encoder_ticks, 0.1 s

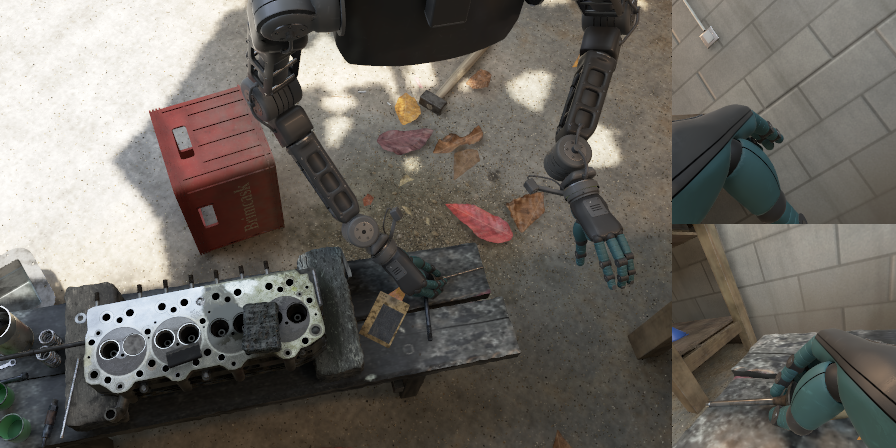R joints -19 8 -27 79 99 -15 -52, 310 19 19, 1 75 -66, 99 6 9, 10, tips 15 33 125, 24 57 126, 7 59 126, -10 40 66. L joints -28 37 -19 125 -62 -38 87, 450 251 279, 70 5 -71, -71 -5 -70, 96, tips 15 12 123, 21 -106 124, 4 -106 125, -13 -107 122. Torso joints 115. Base. Camera 838 -327 1432, -45 9 -89, 20 98 0
1828,2144,1739,2944,3177,1874,1460,10,15,33,125,24,57,126,7,59,126,-10,40,66,1733,2464,1837,3471,1342,1619,3041,96,15,12,123,21,-106,124,4,-106,125,-13,-107,122,115,0,0,2048

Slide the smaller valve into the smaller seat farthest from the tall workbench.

1827,2146,1737,2943,3175,1875,1463,0,17,53,117,22,46,122,6,52,121,-10,40,64,1732,2464,1837,3472,1341,1618,3041,96,15,12,123,21,-106,124,4,-106,125,-13,-107,122,115,0,0,2048
